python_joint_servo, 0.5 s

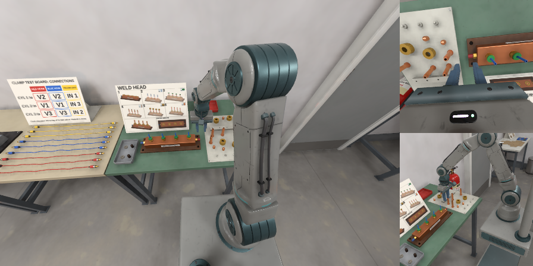R joints -10 21 6 112 -3 46 16, 497 118 123, 0 0 -100, -3 100 0, 30. Torso joints 497. Base. Head -2 50. Camera 1 147 678, 65 -3 -76, -4 -100 0
arm.servo_j([-0.175, 0.375, 0.107, 1.961, -0.055, 0.807, 0.286])
arm.gripper.move(0.030)
torso.move(0.497)
base.move(0.000, 0.000, 0.000)
head.move(-0.043, 0.866)

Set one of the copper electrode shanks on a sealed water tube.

arm.servo_j([-0.065, 0.388, 0.081, 2.040, -0.049, 0.716, 0.151])
head.move(-0.041, 0.866)
